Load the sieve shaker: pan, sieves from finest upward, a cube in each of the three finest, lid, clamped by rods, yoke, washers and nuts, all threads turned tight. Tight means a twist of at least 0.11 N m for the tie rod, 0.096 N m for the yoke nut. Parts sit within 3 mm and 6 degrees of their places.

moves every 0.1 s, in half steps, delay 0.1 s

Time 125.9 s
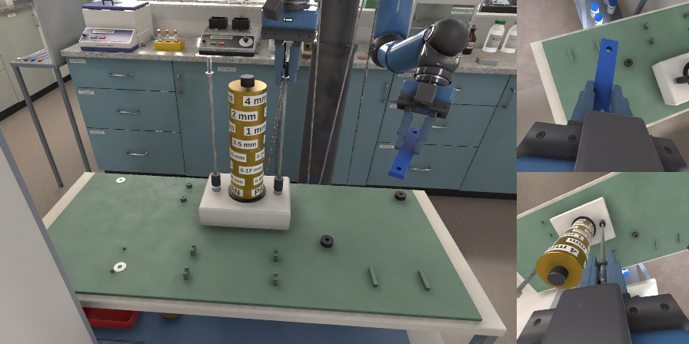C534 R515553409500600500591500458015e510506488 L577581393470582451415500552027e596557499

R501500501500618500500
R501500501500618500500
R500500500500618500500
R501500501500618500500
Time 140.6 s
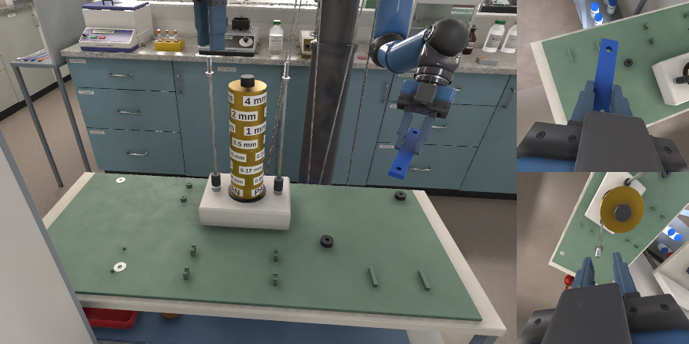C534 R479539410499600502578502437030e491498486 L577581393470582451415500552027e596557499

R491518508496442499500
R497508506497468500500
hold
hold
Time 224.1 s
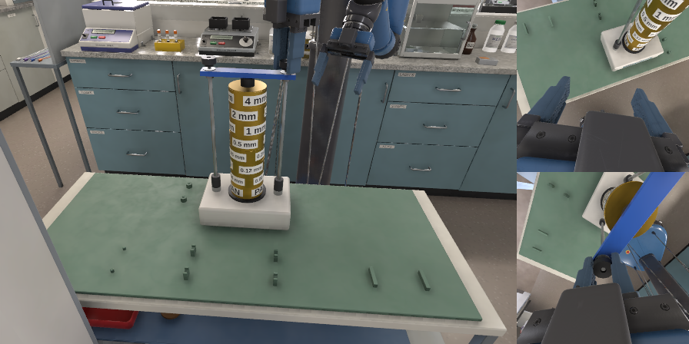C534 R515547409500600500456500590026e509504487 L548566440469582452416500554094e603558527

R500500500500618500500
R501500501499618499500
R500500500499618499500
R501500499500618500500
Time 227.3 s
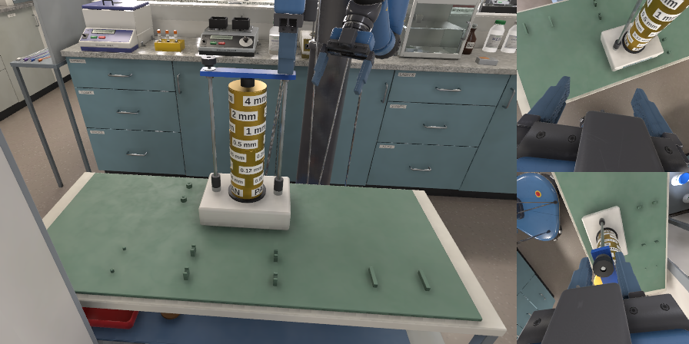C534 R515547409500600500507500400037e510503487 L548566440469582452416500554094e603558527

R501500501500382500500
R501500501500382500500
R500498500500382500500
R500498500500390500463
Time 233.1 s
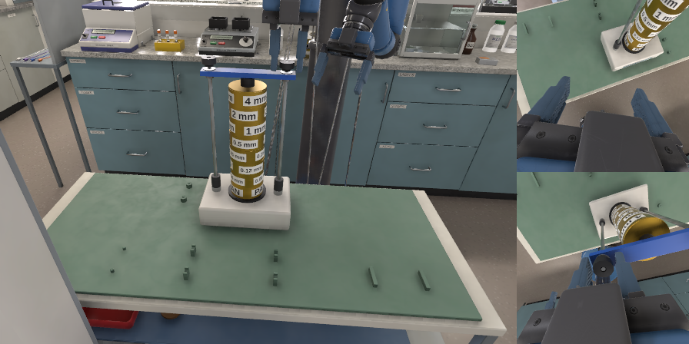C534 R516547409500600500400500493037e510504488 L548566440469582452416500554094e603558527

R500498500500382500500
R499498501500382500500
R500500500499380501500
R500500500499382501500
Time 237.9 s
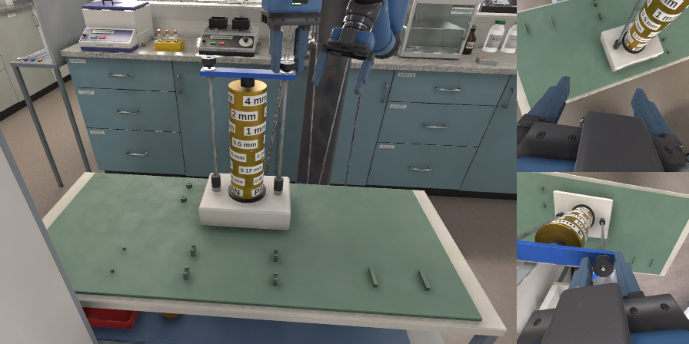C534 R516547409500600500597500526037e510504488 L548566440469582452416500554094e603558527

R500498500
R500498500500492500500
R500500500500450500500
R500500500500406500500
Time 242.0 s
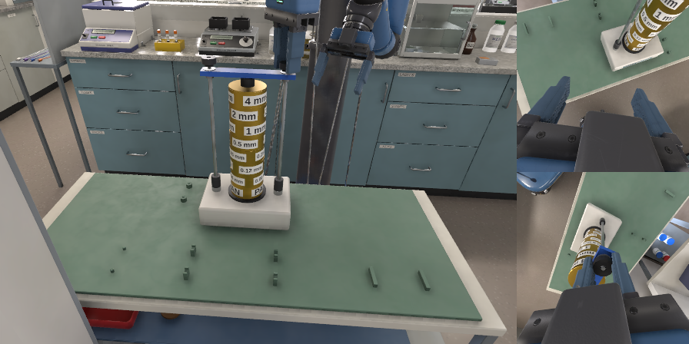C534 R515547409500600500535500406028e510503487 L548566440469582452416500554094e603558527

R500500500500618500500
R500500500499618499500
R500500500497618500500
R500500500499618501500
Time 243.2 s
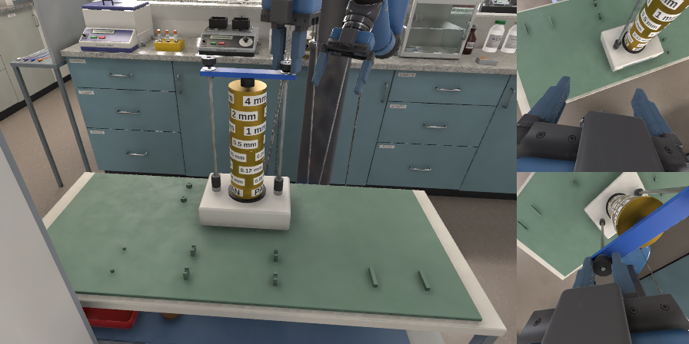C534 R515547409500600500428500570028e510503487 L548566440469582452416500554094e603558527

R500500500500620500500
R500500500500618500500
R500500500500618500500
R500500500499618499500
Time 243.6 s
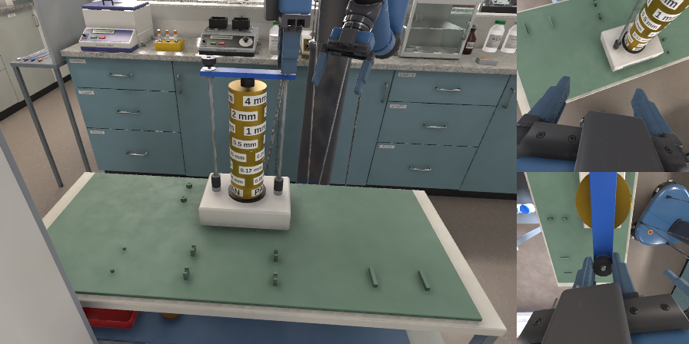C534 R515547409500600500510500599028e510503487 L548566440469582452416500554094e603558527

R500500500497618500500
R500500500500620500500
R500500500500620500500
R500500500499610501510
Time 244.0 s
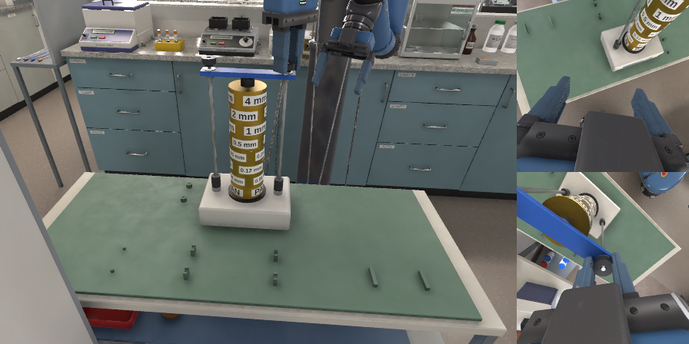C534 R515547409500600500584500554028e510503487 L548566440469582452416500554094e603558527

R500500500499568501500
R500500500500524500500
hold
hold
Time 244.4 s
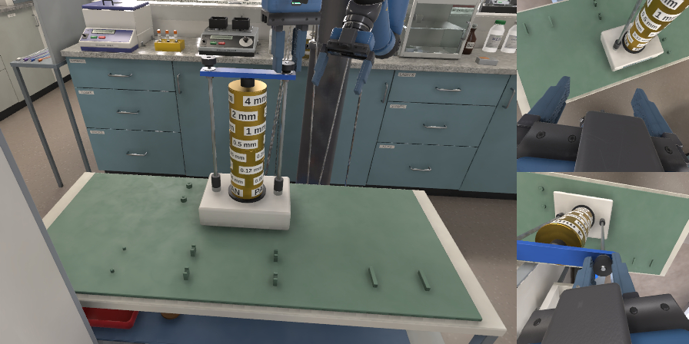C534 R515547409500600500597500526028e510503487 L548566440469582452416500554094e603558527

hold
R500500500499492501500
R500500500500450500500
R500498500500406500500
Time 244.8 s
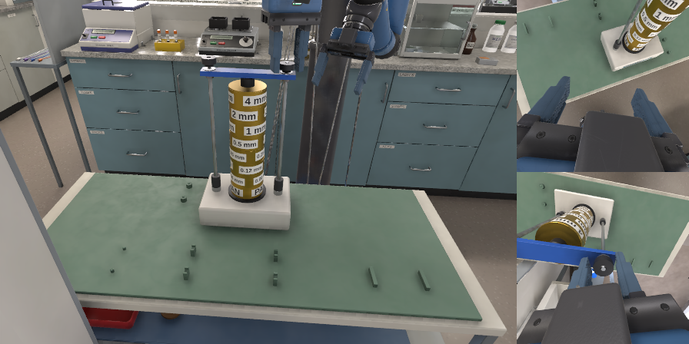C534 R516547409500600500591500541038e510503487 L548566440469582452416500554094e603558527

R500498500500386500500
R501500501500382500500
R500498500500380500500
R499498501500380500500
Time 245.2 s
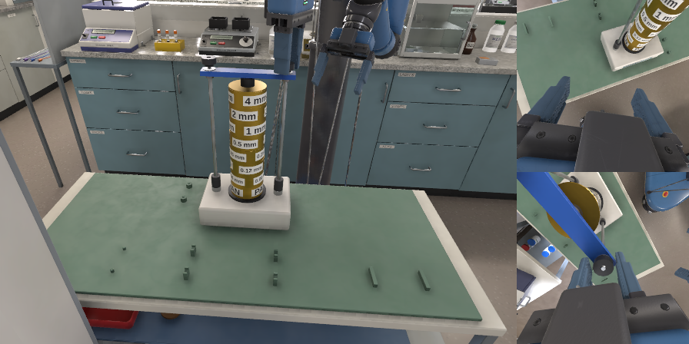C534 R516547409500600500526500596038e510504488 L548566440469582452416500554094e603558527

R499500501500382500500
R500500500500382500500
R500498500501382501500
R500498500501382501500
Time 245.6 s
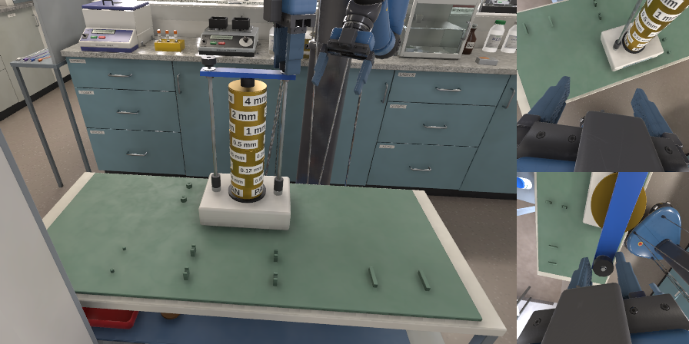C534 R515547409500600500441500581038e509503487 L548566440469582452416500554094e603558527

R501500501500382500500
R501500501500380500500
R500500500500380500500
R500498500500382500500
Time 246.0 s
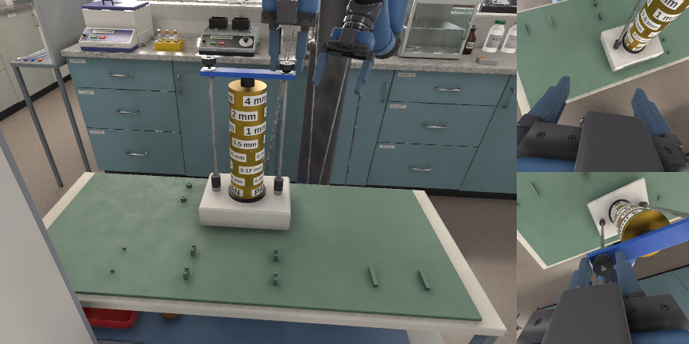C534 R516547409500600500400500504038e510504488 L548566440469582452416500554094e603558527

R499498501500382500500
R500500500499382501500
R500500500499382501500
R501498501501382501500
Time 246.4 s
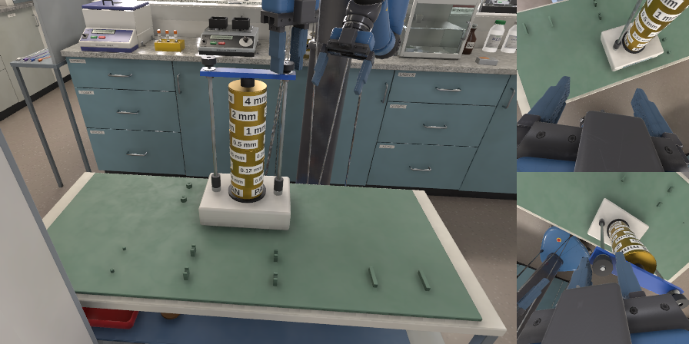C534 R515547409500600499435499424038e509504488 L548566440469582452416500554094e603558527

R501498501501380501500
R500498500500380500500
R500500500500382500500
R500500500500382500500
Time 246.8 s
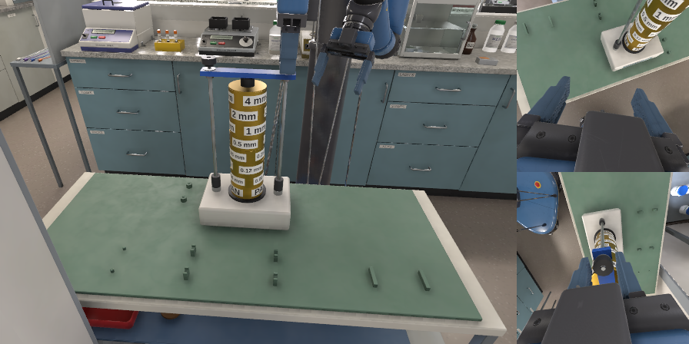C534 R515547409500600500519500402038e509503487 L548566440469582452416500554094e603558527

R500500500499382501500
R500498500499382501500
R501498501501382501500
R501498501501390501462
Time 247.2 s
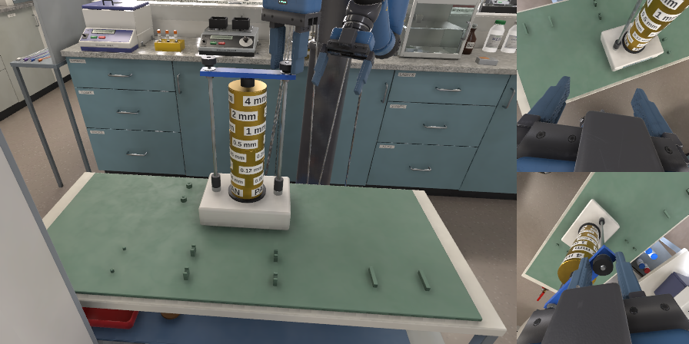C534 R516547409500600500588500453038e510503487 L548566440469582452416500554094e603558527

R500500500500430500500
hold
R499500501
R500500500500500500500
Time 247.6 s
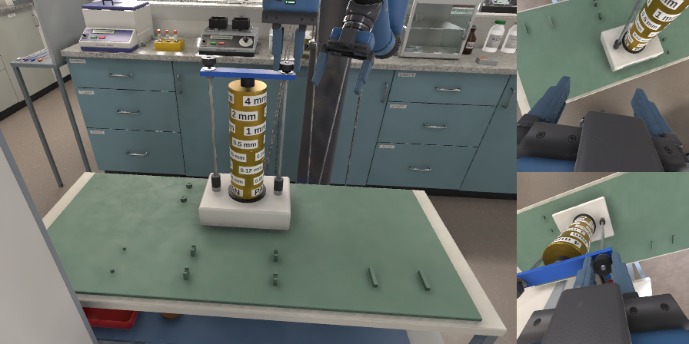C534 R515547409500600500598500483027e510504488 L548566440469582452416500554094e603558527

R500500500
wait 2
R500500500500550500500
R500500500500598500500
R500500500499614499500
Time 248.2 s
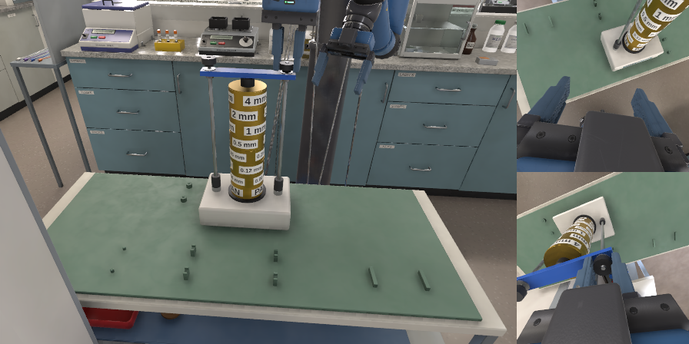C534 R515547409500600500591500458027e510503487 L548566440469582452416500554094e603558527

R500500500499616499500
R500500500499616499500
R500500500499616499500
R500500500499616499500
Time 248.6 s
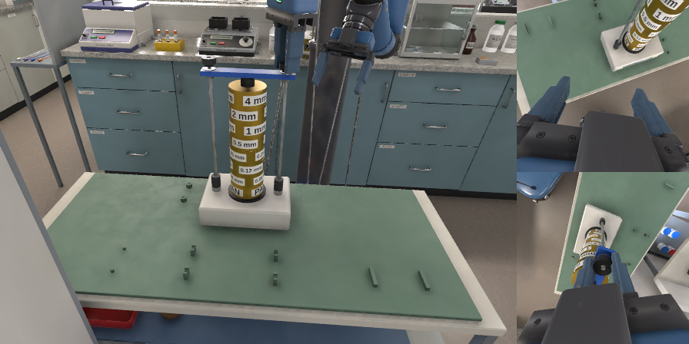C534 R515547409500600500526500404027e510504488 L548566440469582452416500554094e603558527

R500500500499616499500
R500500500500616500500
R500500500500616500500
R500500500499616501500
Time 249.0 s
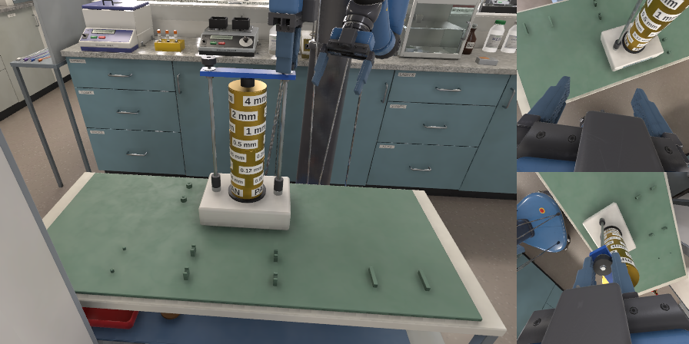C534 R515547409500600500442500418027e510503487 L548566440469582452416500554094e603558527

R500500500500616500500
R500500500500616500500
R500500500499616501500
R500500500499616501500
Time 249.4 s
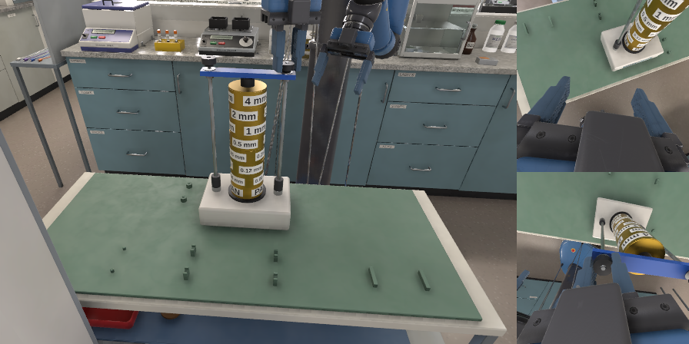C534 R515547409500600500400500492027e510503487 L548566440469582452416500554094e603558527

R500500500499616499500
R500500500499616499500
R500500500500616500500
R500500500499616499500
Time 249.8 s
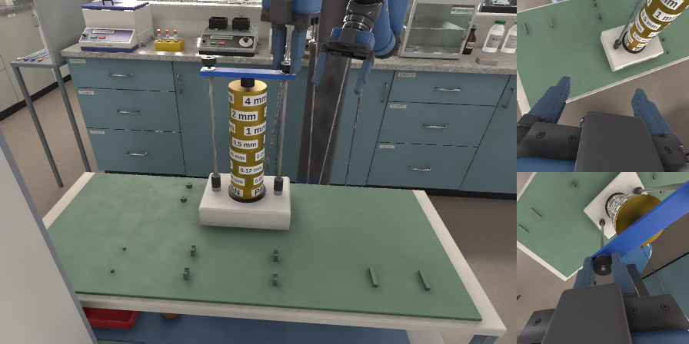C534 R515547409500600500430500572027e510503487 L548566440469582452416500554094e603558527

R500500500499618499500
R500500500499620499500
R500500500500620500500
R500500500500618500500
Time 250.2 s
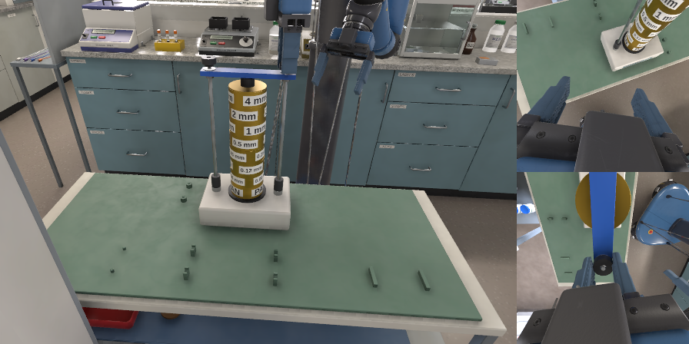C534 R515547409500600500511500599029e510503487 L548566440469582452416500554094e603558527

R500500500499618501500
R500500500500620500500
R500500500499614499500
R499500501497578500500
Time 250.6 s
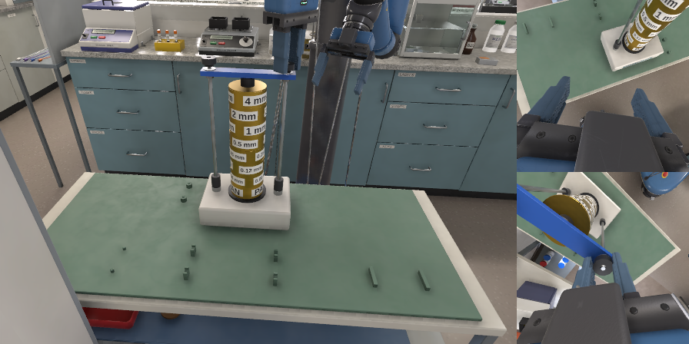C534 R516547409500600500583500556029e510503487 L548566440469582452416500554094e603558527

R499500501500540500500
R500500500500520500500
R500500500500512500500
R500500500500510500500
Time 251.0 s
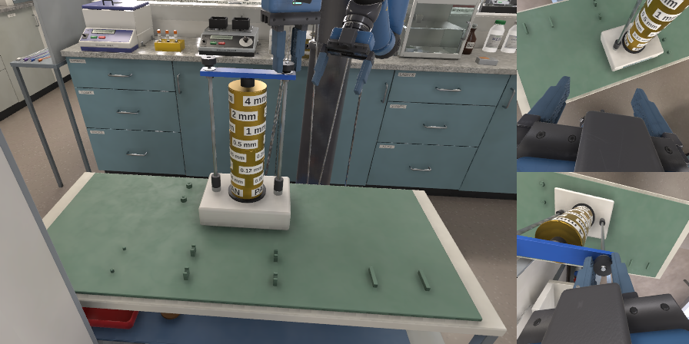C534 R515547409500600500595500530026e509504488 L548566440469582452416500554094e603558527

hold
R500500500500508500500
hold
hold
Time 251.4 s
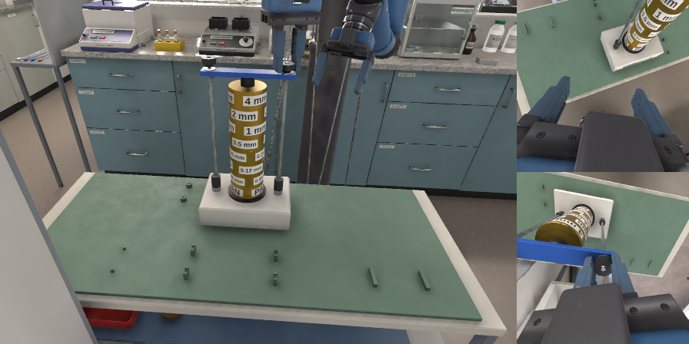C534 R515547409500600500596500528026e509504488 L548566440469582452416500554094e603558527

R500500500500506500512
hold
hold
hold
hold
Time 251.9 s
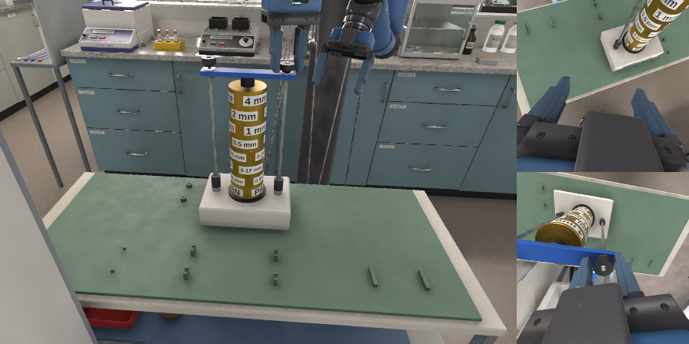C534 R515547409500600500596500526038e509504488 L548566440469582452416500554094e603558527

hold
R500496500500500500500
R500478500500496500500
R500460500500486500500
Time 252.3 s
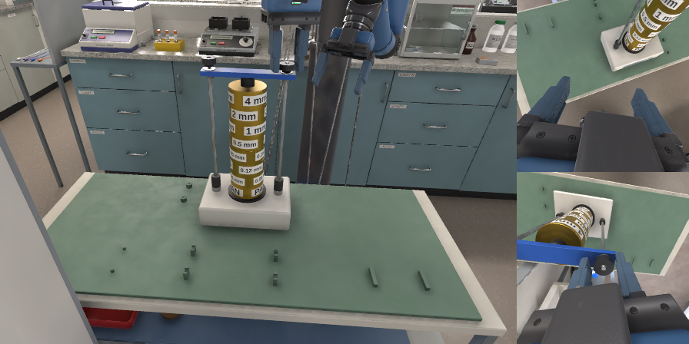C534 R515545409500600500596500527038e509503487 L548566440469582452416500554094e603558527

R496458499503452497500
R492464497507416496500
R484470496506398494500
R482476496506392494500
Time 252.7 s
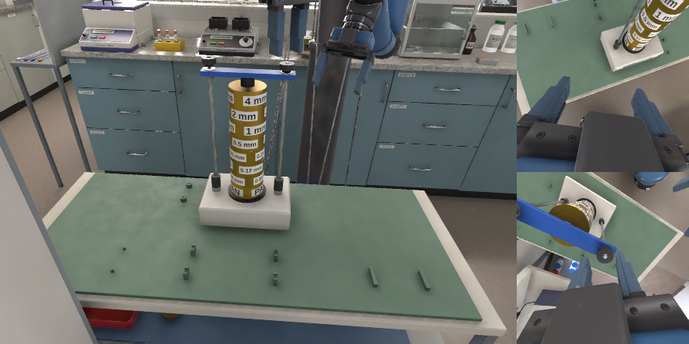C534 R514537408502600504568496573038e508495484 L548566440469582452416500554094e603558527

R477482497504392493500
R475484497501390493500
R473490498499390493500
R472492500499390493500
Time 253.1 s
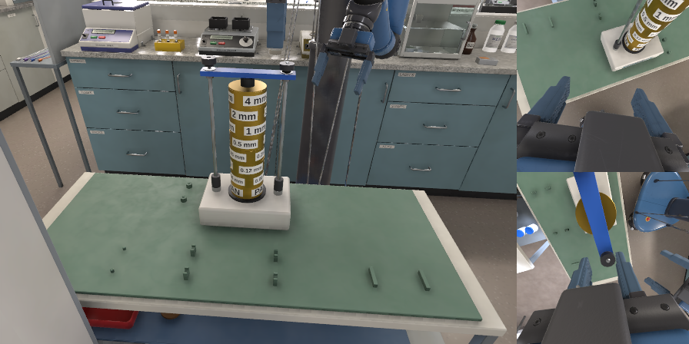C534 R508534408502600507492493599038e505489482 L548566440469582452416500554094e603558527

R470494498499390493500
R470496498497390494500
R469498500497390494500
R467500501499390496500
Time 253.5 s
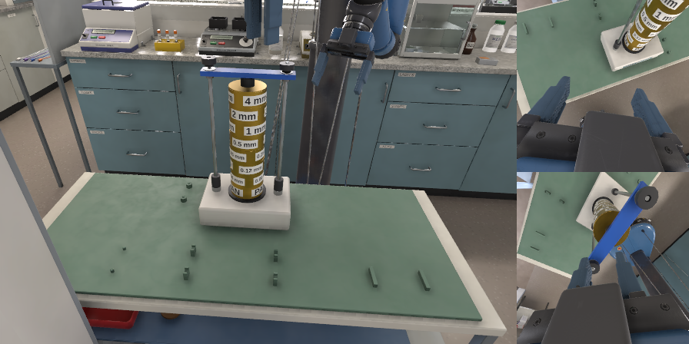C534 R502533408501600507421497561038e502488482 L548566440469582452416500554094e603558527

R467498501499390496500
R470498501500390494500
R469498503500390494500
R469500503500390494500
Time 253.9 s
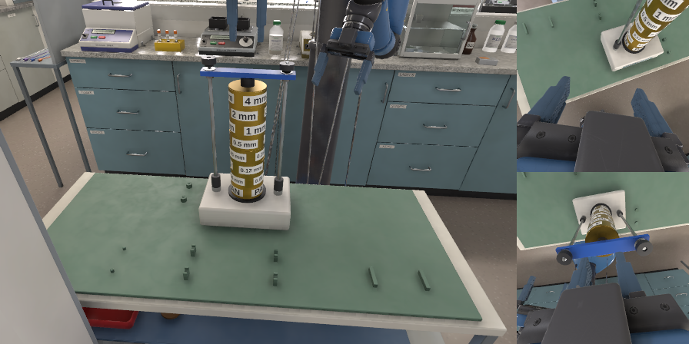C534 R495533408500600506402501482038e499489483 L548566440469582452416500554094e603558527

R469500503501390496500
R469500503503390494500
R469502503503390494500
R470502504503390494500
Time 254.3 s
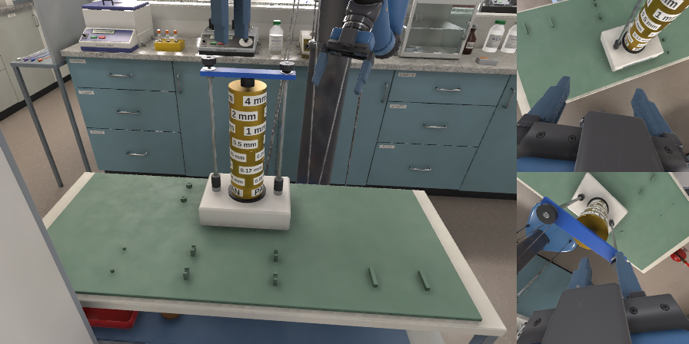C534 R488533408498600507447505415038e495488483 L548566440469582452416500554094e603558527

R473504504503390494500
R473506504501390493500
R475512505499390493500
R477516508499390493500
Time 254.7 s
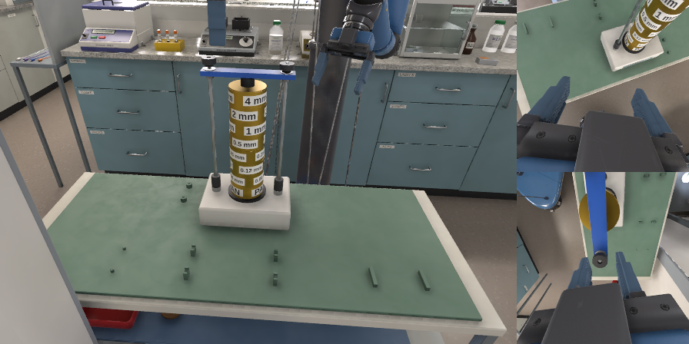C534 R482535409498600506528506404038e492491484 L548566440469582452416500554094e603558527

R482520510497392494500
R484522510494396494500
R490522510493416496500
R496516507494440497500
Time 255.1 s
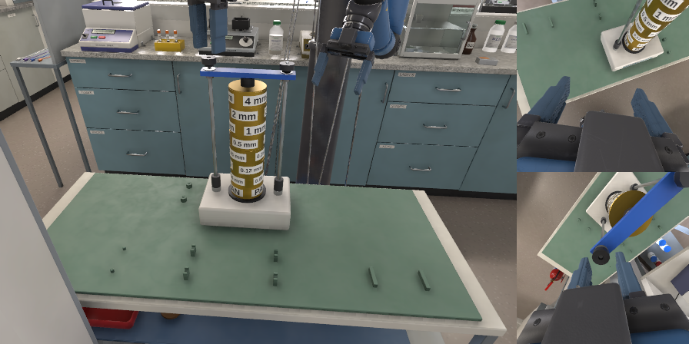C534 R478540411499600501586501448038e490501487 L548566440469582452416500554094e603558527

R499508504497468497500
hold
hold
hold
R501512499
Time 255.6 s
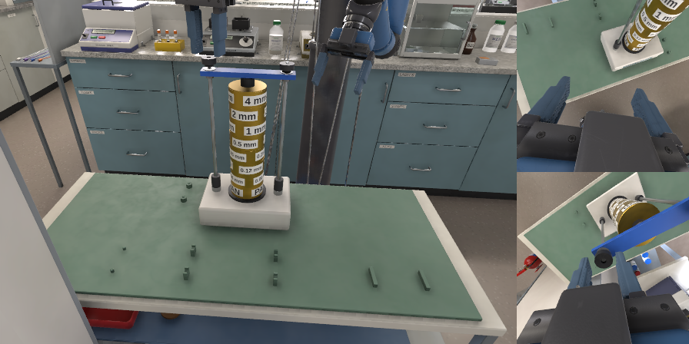C534 R478541412500600500592500461038e490503488 L548566440469582452416500554094e603558527

R501526499
R500528500
R500522500500500500462
R500512500
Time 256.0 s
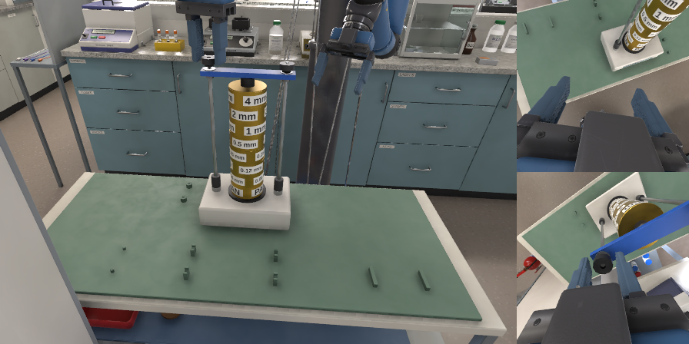C534 R478546411500600500592500461038e490504489 L548566440469582452416500554094e603558527

hold
hold
hold
hold
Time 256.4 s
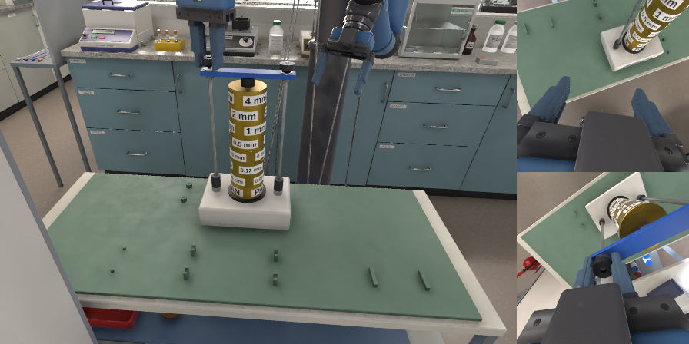C534 R478547411500600500592500461027e490505489 L548566440469582452416500554094e603558527

R500498500500508500500
R500498500500550500500
R500498500499594501500
R500498500499614501500
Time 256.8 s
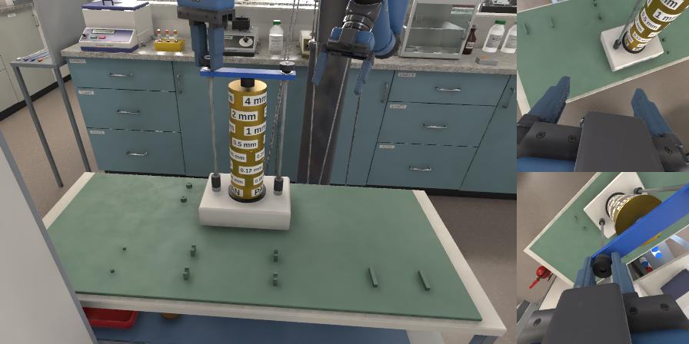C534 R478547411500600500572500430027e490505489 L548566440469582452416500554094e603558527

R500498500500618500500
R500498500500620500500
R500498500500620500500
R501498501500618500500
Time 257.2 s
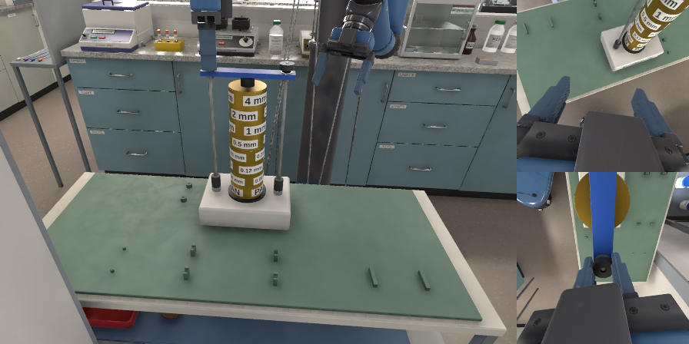C534 R478547411500600500490500401027e490505489 L548566440469582452416500554094e603558527

R500498500499618499500
R500498500499618499500
R500498500500618500500
R500498500500620500500
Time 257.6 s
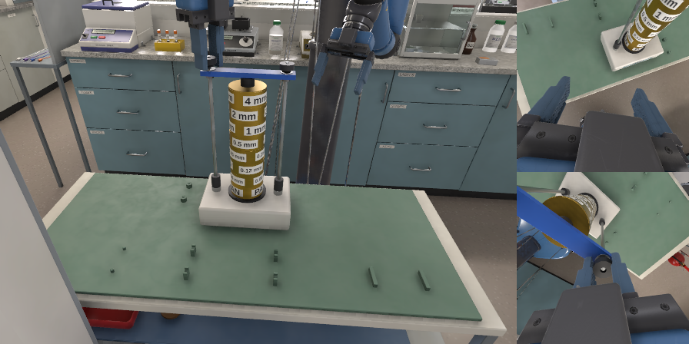C534 R478547411500600500416500446027e490505489 L548566440469582452416500554094e603558527

R500498500500620500500
R500498500499618501500
R500498500499618501500
R500498500499618499500
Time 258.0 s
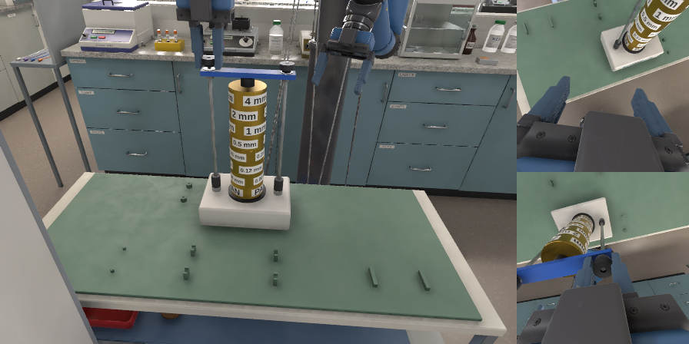C534 R478547411499600500405499532027e490505489 L548566440469582452416500554094e603558527

R500498500499618499500
R500498500500620500500
R500498500499620501500
R500498500497618500500
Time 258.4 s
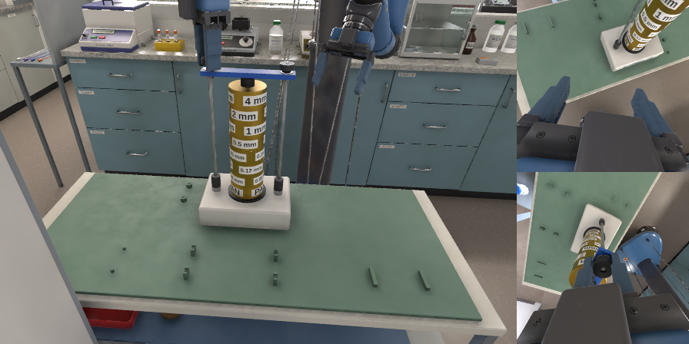C534 R478547411499600500467500594027e490505489 L548566440469582452416500554094e603558527

R500498500499618499500
R500498500499618499500
R500498500499618501500
R500498500499620501500
